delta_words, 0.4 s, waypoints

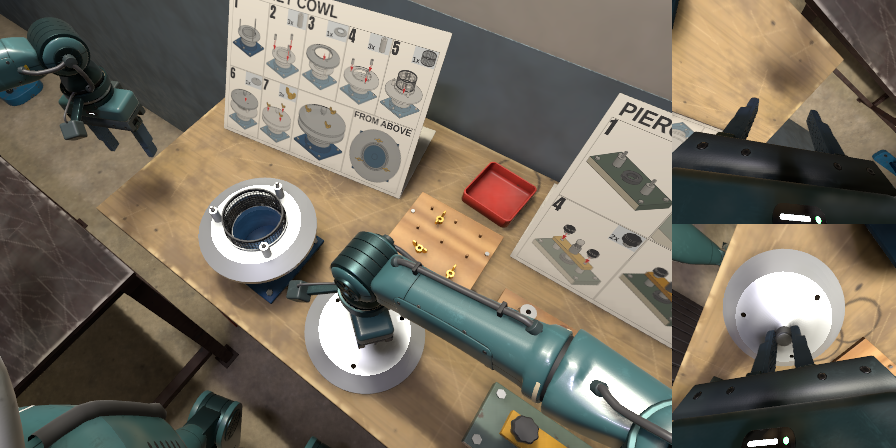R 9 631 184, 0 100 0, -22 0 98, 21. L -405 571 495, 0 100 -1, -97 0 22, 68. Base. Camera 690, -5 87 49, 100 5 0

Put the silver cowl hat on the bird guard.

R left 27 up 147 away 26 ccw 17 close 10 L right 0
